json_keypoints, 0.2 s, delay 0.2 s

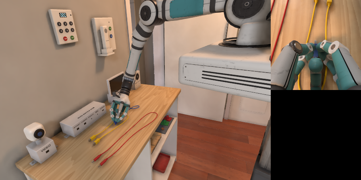R 580 152 27, -20 68 -70, 73 -38 -57, 15, tips 0 -15 147, 14 -5 147, 8 8 149, 13 -17 94, -10 -5 148. Base. Camera -38 570 512, 67 -63 -39, -71 -70 -9
{"arm": {"points": [604.8, 70.8, 111.8, 567.5, 159.1, 37.4, 593.2, 145.6, 17.0], "thumb": [0.0, -14.9, 147.1], "index": [14.2, -5.2, 147.1], "middle": [7.7, 7.8, 148.6], "ring": [12.5, -17.2, 93.5], "little": [-9.9, -5.0, 148.1]}, "base": [0.0, 0.0, 0.000]}

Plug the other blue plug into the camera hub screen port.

{"arm": {"points": [575.0, 63.2, 113.1, 539.0, 146.8, 34.3, 554.2, 139.7, 22.5], "thumb": [0.0, -13.8, 146.7], "index": [14.3, -4.7, 146.4], "middle": [-3.3, -2.9, 140.4], "ring": [12.6, -17.3, 93.3], "little": [3.3, 1.3, 140.3]}, "base": [0.0, -0.1, 0.000]}
